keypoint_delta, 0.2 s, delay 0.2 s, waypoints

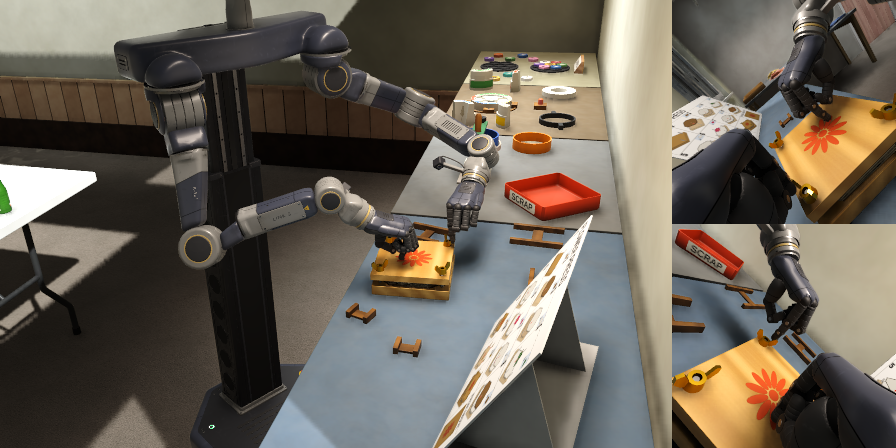R 122 739 1342, 26 97 2, 96 -26 5, 0, tips 21 44 80, 18 41 121, 6 44 75, -10 40 66, -22 38 60. L 244 724 1395, -15 94 -31, 43 34 84, 0, tips 21 -44 80, 18 -45 123, 6 -44 74, -10 -40 67, -22 -39 60. Base. Camera 1658, -2 44 90, 100 5 0

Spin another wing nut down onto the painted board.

R498513499498500498498500498t500501500i497505502m500500500r500500500l500500500 L502501499497500500497499501t501500500i498495502m500501500r500500500l500500500 B500500500
